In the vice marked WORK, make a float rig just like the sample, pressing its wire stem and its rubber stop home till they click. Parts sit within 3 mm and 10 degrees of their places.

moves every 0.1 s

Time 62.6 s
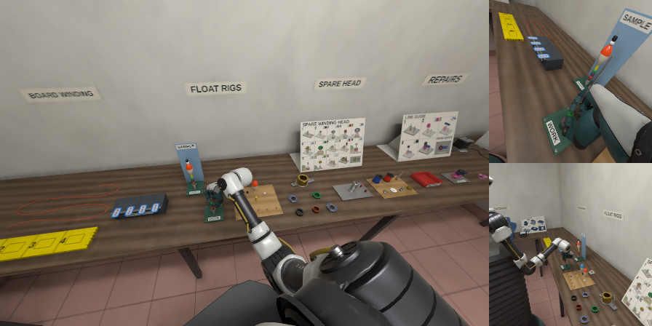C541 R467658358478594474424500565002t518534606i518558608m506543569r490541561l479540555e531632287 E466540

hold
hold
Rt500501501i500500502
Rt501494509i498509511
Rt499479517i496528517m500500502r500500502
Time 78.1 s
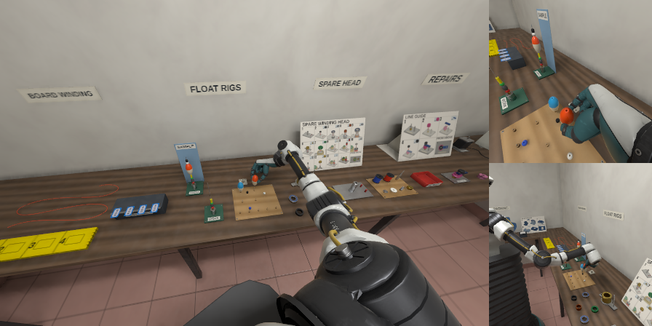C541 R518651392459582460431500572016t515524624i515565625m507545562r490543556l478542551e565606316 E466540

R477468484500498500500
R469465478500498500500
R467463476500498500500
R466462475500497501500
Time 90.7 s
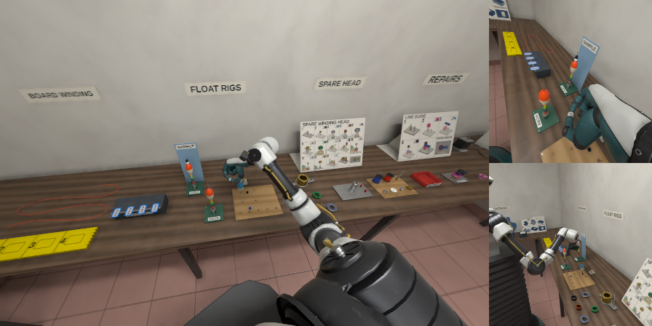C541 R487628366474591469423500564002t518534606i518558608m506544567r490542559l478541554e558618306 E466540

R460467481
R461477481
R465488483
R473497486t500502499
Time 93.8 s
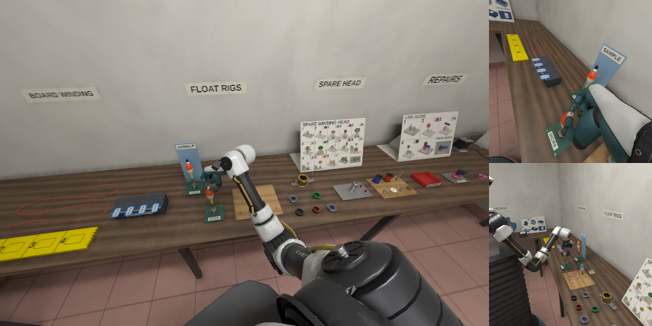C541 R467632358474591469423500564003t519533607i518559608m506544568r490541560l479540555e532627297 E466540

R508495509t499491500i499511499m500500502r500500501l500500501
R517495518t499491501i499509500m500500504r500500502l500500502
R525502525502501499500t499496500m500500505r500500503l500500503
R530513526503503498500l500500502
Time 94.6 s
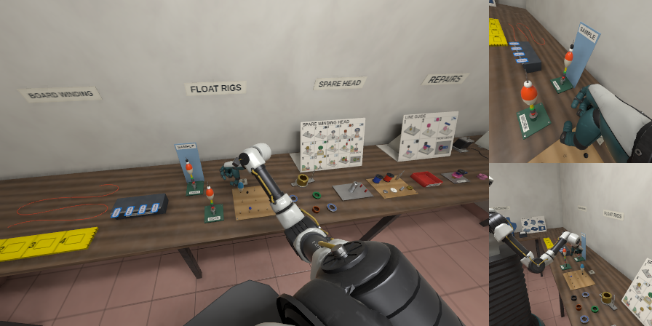C541 R487642377477594475427501569017t517525607i517569607m506544574r490541565l479540559e550622305 E466540

R537529531505505496500r500499501
R536530529505505496500
R534531526505505496500
R531534519505505496500
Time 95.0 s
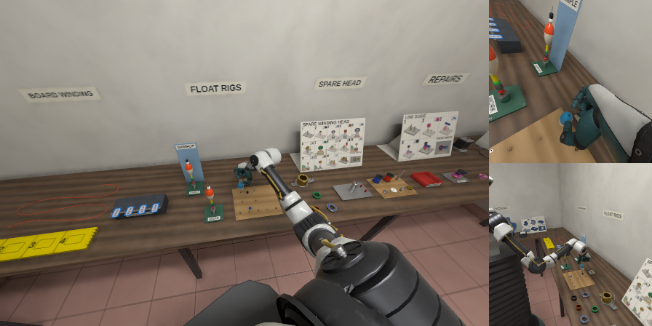C541 R502655389481596482432500573017t517525607i517569607m506544574r490540566l478539559e556619306 E466540

R522536507503504497500
R513535495502502498500
R504530489
R500521489
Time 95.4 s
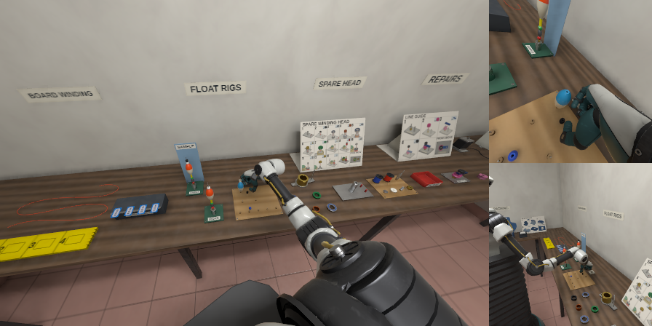C541 R508669390483597485435500576017t517525607i517569607m506544574r490540566l478539559e557621303 E466540

R499511492
hold
hold
hold
R500503499t500511500i501489501
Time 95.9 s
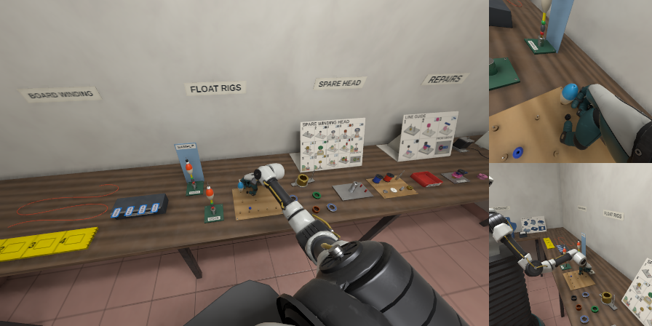C541 R508672388483597486435500576017t517525607i517569607m506544574r490540566l478539559e557622301 E466540

R499508498t500502499i500498499
R499510498t500503500i500497500
R499508499t500501500i500499499
Rt500500499i501495499m500500499r500500499l500501499
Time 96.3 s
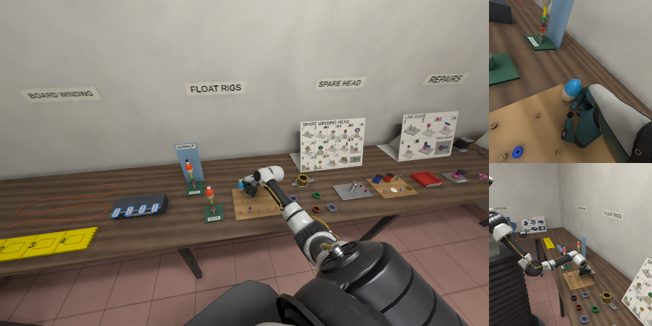C541 R508676388483597486435500576009t517530607i518564608m506544574r490540566l478539559e556623301 E466540

Rt500503500i500495500m500500501r499500500l501500500
R500498499t500504500i500496501m500500501
Rt500503501m500500501r500500501l500500501
Rt500503500
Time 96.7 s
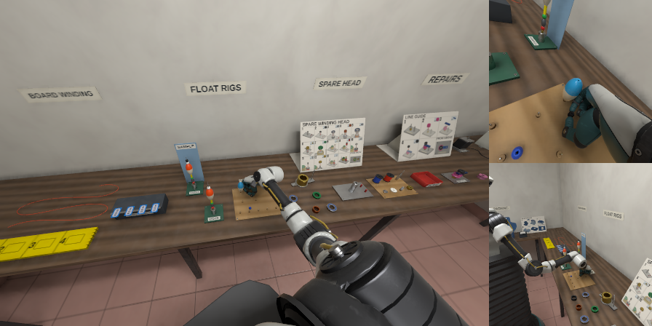C541 R508677388483597486435500576003t517533607i518559608m506544574r490540566l479539559e555623301 E466540

Rt500498499i500499499
Rt501501498i501496498m500500498r500500498l500500499
R501493499m500500497r500500497l501500497
R504483498t501503499m500500497
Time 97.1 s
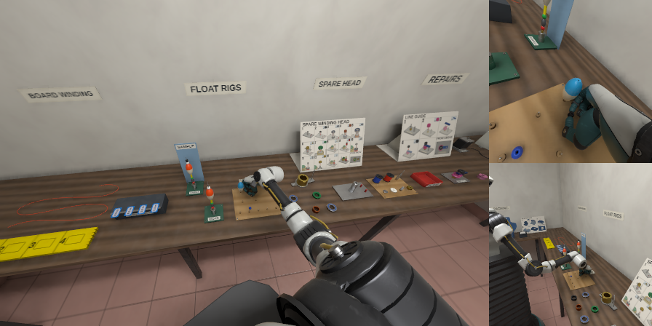C541 R508676388483597486435500576002t518533606i519557607m506544573r490540565l479539559e556623301 E466540

R509468497t500503499i500496499m500500497r500500497l501501497
R514456495m500500497r500500497
R509449491t500503499m500500497r500500497l500500498
R496448485499498500500i501496498m500500497r500500497l500500498
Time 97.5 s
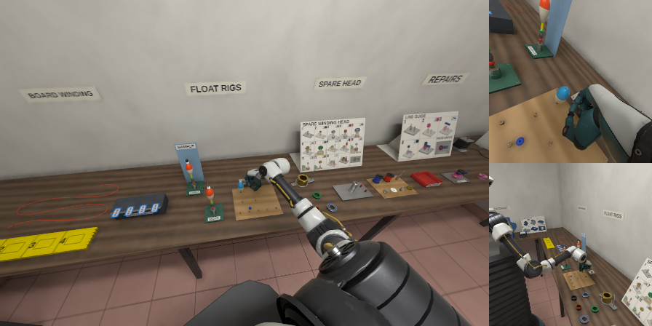C541 R513661387483598486435500576001t518534606i518557608m507544569r490540561l479540555e566619301 E466540

R479450481499496500500t500503499m500500497l500500498
R467455479499495500500
R461459478500495500500m500501498r500501499l500501498
R460461477500495500500
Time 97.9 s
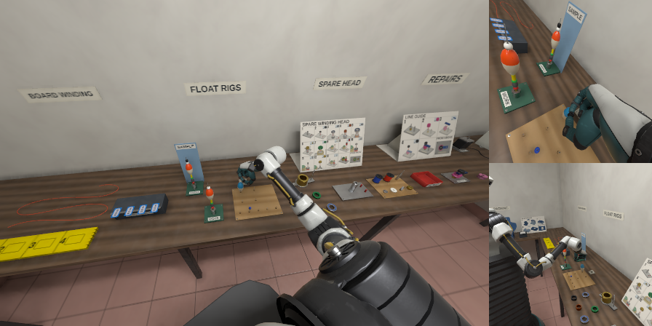C541 R502643379484598485431500572001t518534606i519557608m507544566r490540559l479540553e564619302 E466540

R460460477500495500500
R460460477499495500500m500500499r499501499
R460460477499495500500
R460460477500495500500
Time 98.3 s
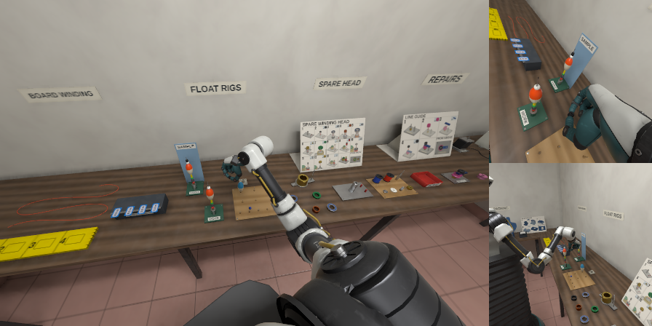C541 R486628370485597483426500567002t518534606i519557608m507545564r490541558l478541552e547622304 E466540

R461466477500496500500
R462475476500497500500
R467487477
R475496481500499500500
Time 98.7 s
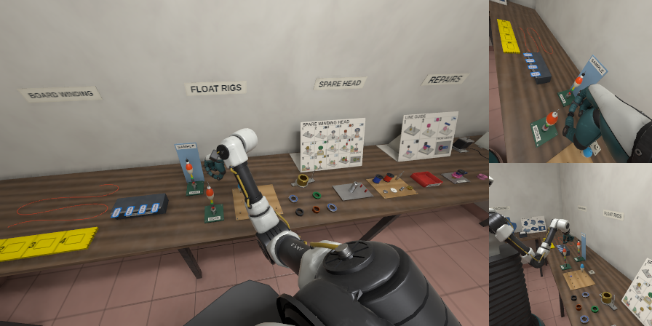C541 R472618361485597483423500564002t518534606i519557608m507545564r490541558l478541552e525624302 E466540

R485501487
hold
R498499498
hold
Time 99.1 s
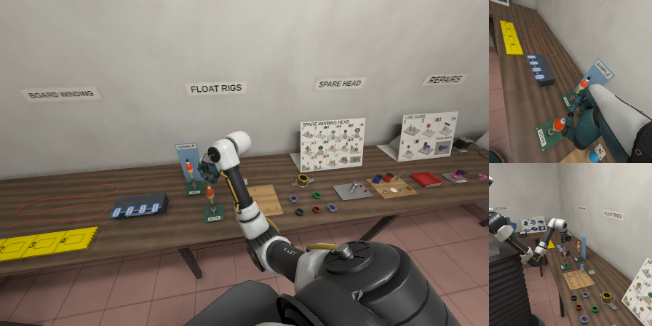C541 R468619358486597483423500564002t518534606i519557608m507545564r490541558l478541552e519624298 E466540

hold
hold
hold
R500499498502500501500
R500500498503500502500
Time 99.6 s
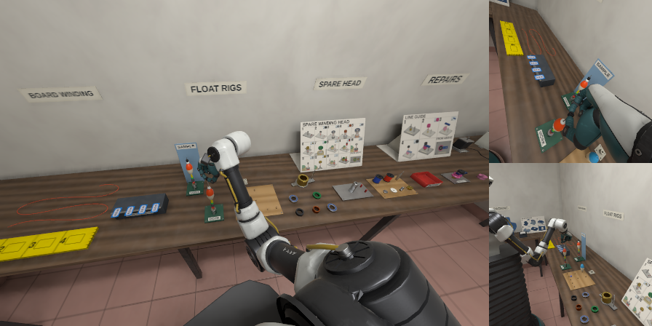C541 R468618358485597483423499564002t518534606i519557608m507545564r490541558l478541552e519624298 E466540

R500500498503500503500
R499500498503500502500
R499501499
R499504498
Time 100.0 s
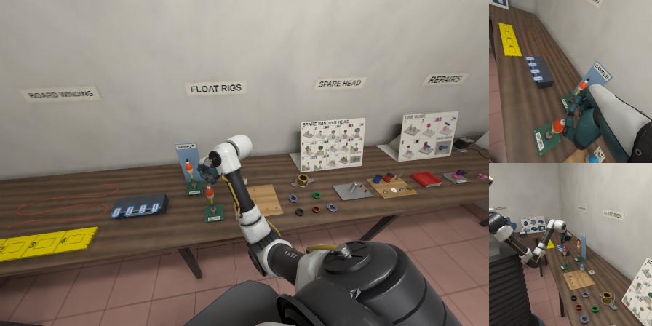C541 R468619358482598487423495564002t518534606i519557608m507545564r490541558l478541552e520626296 E466540

R500505499
R500505498
R500506499
R499508498
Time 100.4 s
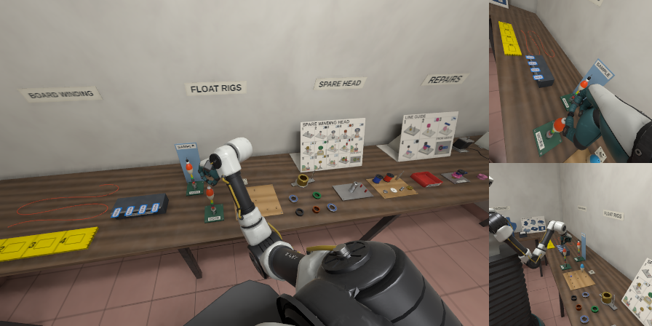C541 R468622358482598487423495564002t518534606i519557608m507545564r490541558l478541552e521627295 E466540

R499510498
R500510498
R500509498
R500507499
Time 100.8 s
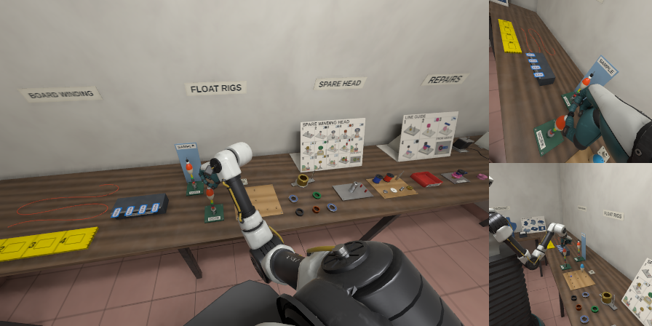C541 R468626358483598487423495564001t517534606i519557608m507545564r490541558l478541552e522628293 E466540

R500504498
R500501498
hold
hold
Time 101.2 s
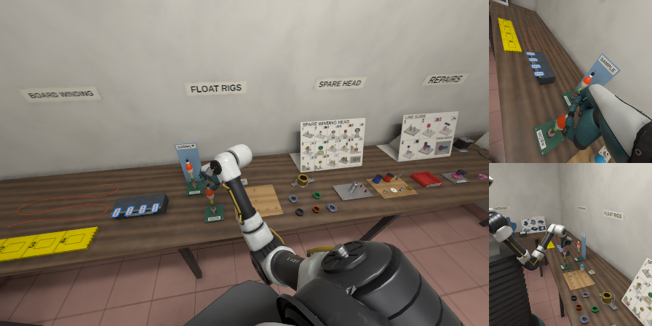C541 R468628358483598487423495564001t517534606i519557608m507545564r490541558l478541552e523629292 E466540

R500498499t500502499i500498499
Rt501500500i500499500
R500497499t500498500i500502500
Rt500495502i500504500
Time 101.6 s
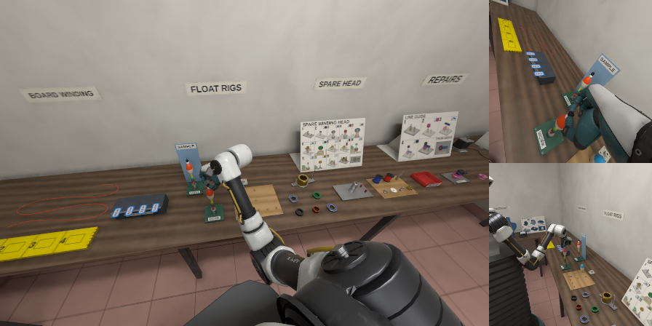C541 R468628358483598487423495564003t518534606i519558608m507545564r490541558l478541552e523629292 E466540

R499496499497500501500t500496500
R499495499494500502500i500504500m500500501
R500493500492500503500t500501499m500499505r500499504l500499502
R501492500492500503500t500501500i499502500m500500506l501497503
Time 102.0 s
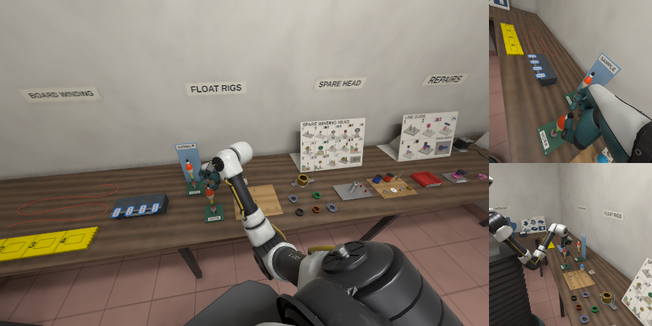C541 R468627358480596480423497564009t518530606i519563608m507544566r490541559l478541553e525627295 E466540

R500493499494500503500m500500506l500499505
R500494499496500502500m500500505r500500502
Rr500500502l500500503
R500497499499500500500r500500502l501500502
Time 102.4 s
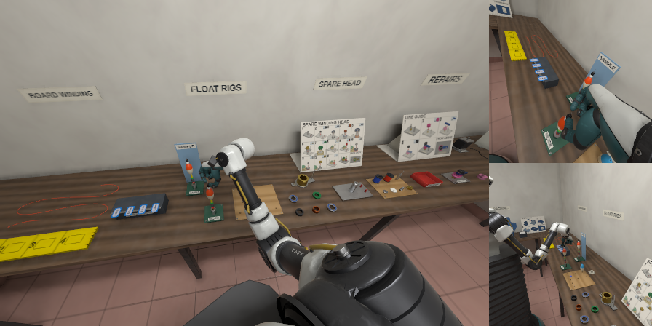C541 R468625358478594474423499564008t518531606i518564608m507544573r490540563l478539557e527626298 E466540

Rm500500501r500500502
Rr500500502l501500501
Rr500500502l500500501
Rt500505500i501495500
hold
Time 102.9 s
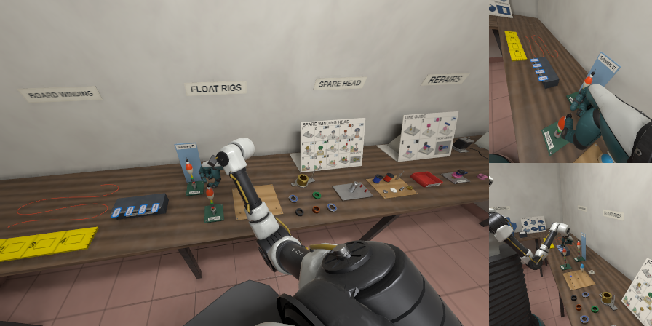C541 R468625358478594474423500564007t518532606i518563608m507544574r490540566l479539559e528626299 E466540

Ri501494500
hold
Rt500501500
Rt500497500
Rt500500498i500497498r500500499
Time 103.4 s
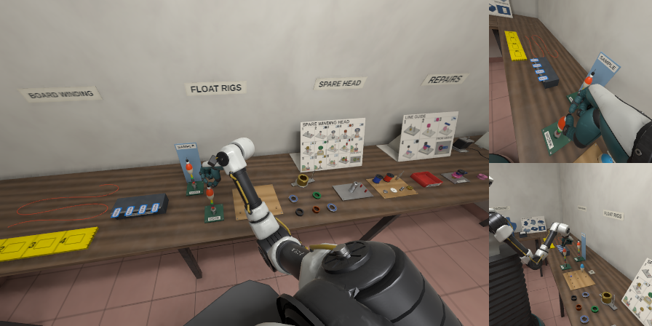C541 R468625358478594474423500564001t518535606i519557608m507544574r490540566l478539560e528626299 E466540

Rt500502500i500500499r501500500
R499500498t500502499i500498499r500500499
R499503498t501504498i501496498m500500497r500500498l501500498
R499506498t501505497i501495497r500500497l501500497
R500507498t500500501i500502501m499500501r500500501l500500501
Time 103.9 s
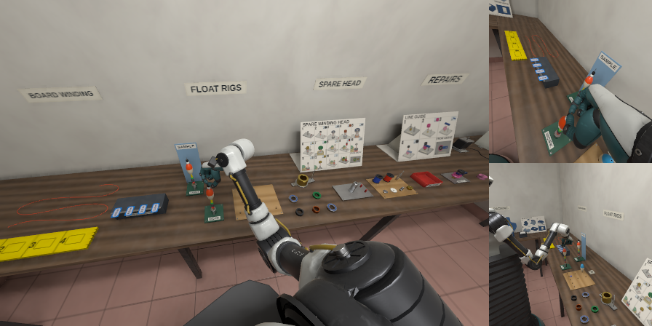C541 R468626358478594474423499564000t518537604i519553606m507544572r490540564l479539558e528626298 E466540

R500509499t499500502i499504502l500500502
R500511499t499498503i499503503
R499512499t500501501i500500502m501500500l500500499
Rt501503500i500499502m500500497r500500497l500500498
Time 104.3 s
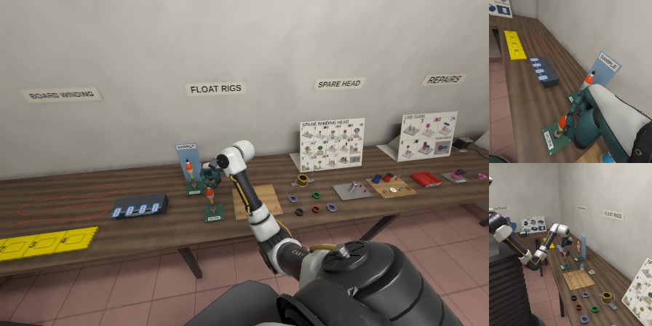C541 R467627359477594475423498564000t517535607i520554603m506544574r490540566l479539559e528627298 E466540

Rt501505498i500499503l501500497
R500509498m500500497r500500497
Rt501507497i500499503m500500497r500500497l501501497
Ri500498503m500500497
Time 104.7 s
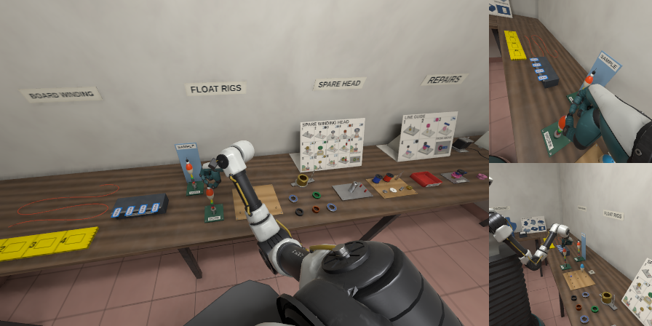C541 R467627359477594475423498564000t518535606i520553603m506544569r490540561l479540555e528627298 E466540

Rt501508496i500498502m500500497r500500497l500500498
R500507498t501506497l500500499
R500498498t500502499i500499500m500500501r500500501
R500487498t500499500i500501500l500500501
R502477500t500496500i500503500
